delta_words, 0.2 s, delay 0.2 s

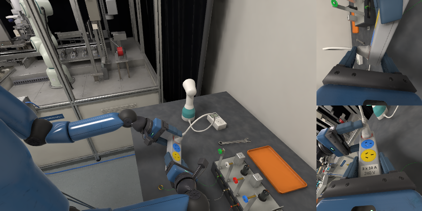R 42 570 387, -17 39 90, 81 57 -10, 58. L 46 555 483, 83 56 -1, -56 83 1, 71. Base. Camera 695, -2 61 79, 100 4 0

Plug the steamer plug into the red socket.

R left 1 up 1 tipaway 0 close 10 L up 1 tipaway 0 open 23 B500500500
